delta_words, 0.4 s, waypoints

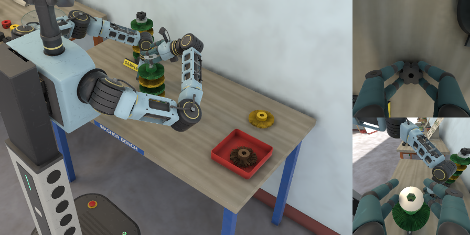R -111 954 1493, -75 47 47, 54 0 84, 49, tips 19 -33 131, 19 32 131, -19 33 131, -19 -33 131. L -141 1223 1663, 0 100 0, -56 0 -83, 26, tips 19 20 131, 19 -21 131, -19 -21 131, -19 21 131. Base. Camera 1244, 0 66 75, 100 0 0

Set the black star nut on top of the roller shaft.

R left 1 down 32 tipaway 0 open 3t500497500i500503500m500499500r500502499 L up 8 ccw 2 close 18t500479491i500533484m500531485r500468485 B500500500
